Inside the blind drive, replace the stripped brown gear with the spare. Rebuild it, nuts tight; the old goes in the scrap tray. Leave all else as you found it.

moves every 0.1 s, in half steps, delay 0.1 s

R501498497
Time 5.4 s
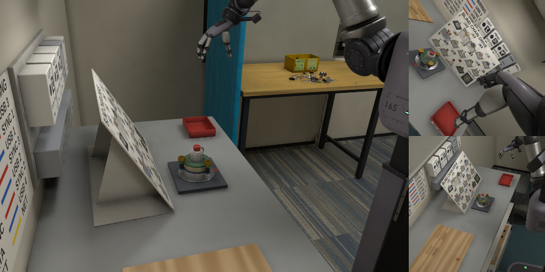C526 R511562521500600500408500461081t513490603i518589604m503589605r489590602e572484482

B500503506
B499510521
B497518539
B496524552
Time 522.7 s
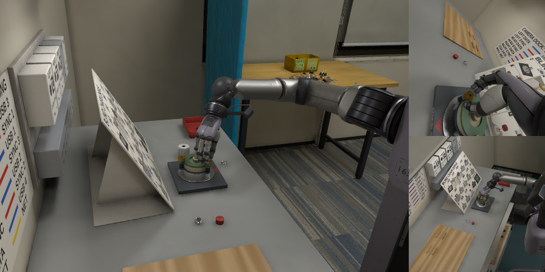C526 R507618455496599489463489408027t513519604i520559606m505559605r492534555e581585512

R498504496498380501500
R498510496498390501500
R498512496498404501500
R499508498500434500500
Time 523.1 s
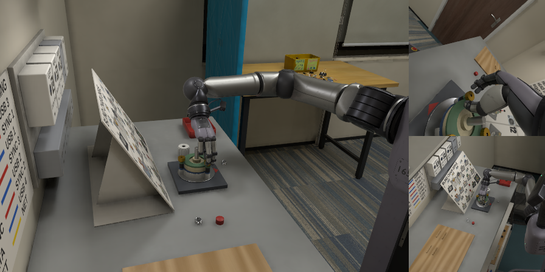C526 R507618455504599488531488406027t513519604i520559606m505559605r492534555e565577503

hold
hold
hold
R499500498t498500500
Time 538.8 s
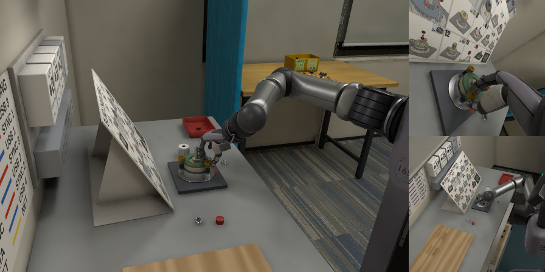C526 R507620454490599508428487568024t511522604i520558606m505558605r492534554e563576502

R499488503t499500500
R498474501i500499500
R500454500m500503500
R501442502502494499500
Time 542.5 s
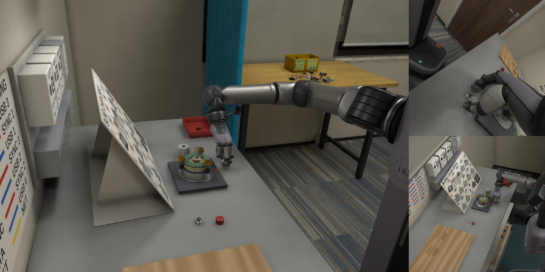C526 R520634482500600500526500403030t513518605i520560606m505561605r492534555e584588513

hold
Rt500504500i500495500m500496500
Rt500505500m500495500
Rt500505500i500494500m500495500
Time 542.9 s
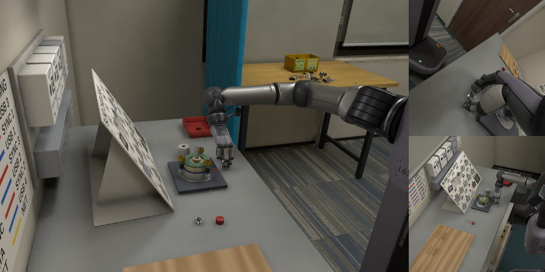C526 R520635482500600500526500403027t513520605i520559606m505559605r492534555e584588513

Rt500505500i500493500m500495500
Rt500504500i500493500m500495500
Rt500504500i500493499m500495500
R500502500t500504500i500492499m500495500
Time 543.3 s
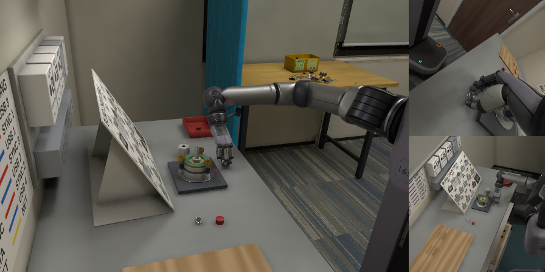C526 R520635481500600500526500403016t513525605i520554606m505553605r492534555e584588513

Rt500501500i499493499m500499500
Rt500502499i499498499m500499499
Rt500507498i499498499m500497499
Rt501512496i499496498m500495498r500500497
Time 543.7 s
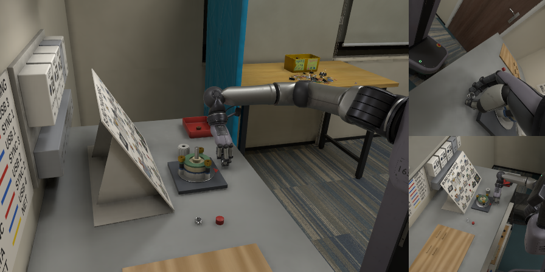C526 R520635482500600500526500403013t513525605i520550606m505551605r492534555e584588513

Rt501513496i499495498
Ri499494498m500494497
Rr500500498
Rr500500498
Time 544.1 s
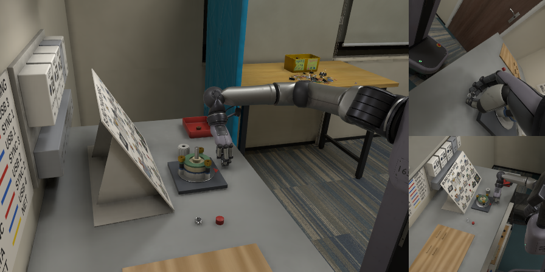C526 R520635482500600500526500403010t513527604i520549605m506551605r492534552e584588513

hold
Ri499496499m499494498r500500498
R499494498
R499486498
R499478498t501509498r500501498
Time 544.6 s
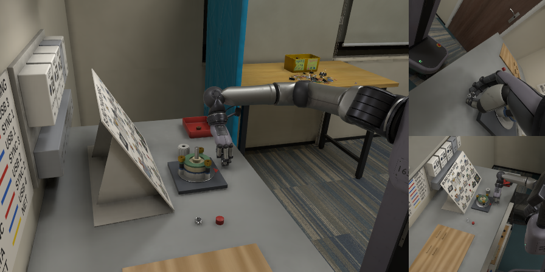C526 R520635482500600500526500403010t513528604i520549605m505551605r492534549e584588513

R501474497t500507498i499497499m500495498
R501468497
R501466497r500501499
R501472497
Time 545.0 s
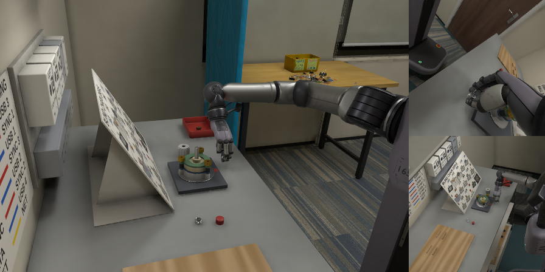C526 R520630482500600500526500403011t513527604i520549605m505551605r492535548e584588513

hold
hold
hold
hold
R500480500500504500500
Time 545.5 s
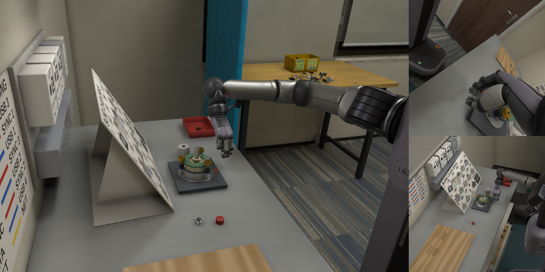C526 R520628482500600500526500403011t513527604i520549605m505551605r492536547e584587513

R500460500500510500500
R499432498500516500500
R496416493500522500500
R483412480500530500500
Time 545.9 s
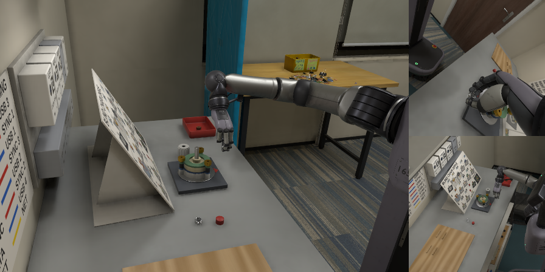C526 R520620482500600500520500402011t513527604i520549605m505551605r492536547e584587513

R466422464500540500500
R440444443500552500500
R423466427500558500500
R417484421500558500500
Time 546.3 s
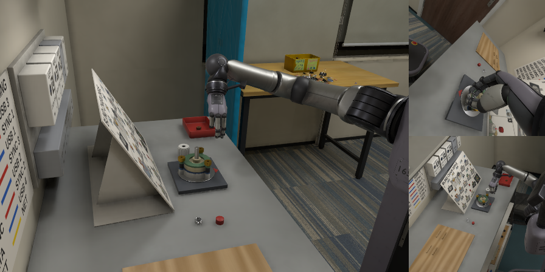C526 R513608475500600501495501400011t513527604i520549605m505551605r492536547e582585512

R424494426498552501500t500509498i499496499m500494498
R442504444498542501500t500510497m500494497
R460510462499530503500t500511497
R480512479
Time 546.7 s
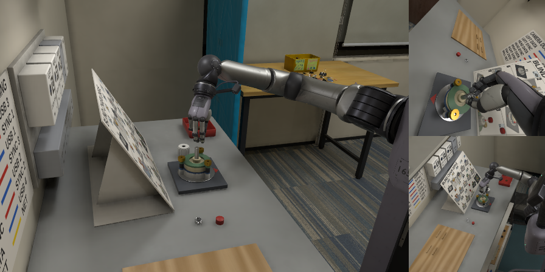C526 R501607464501600500466500406010t513527604i520549605m505551605r492536547e574581509

R493506490501508502500t500509498
Rt500507498i500497499m500495498
hold
hold
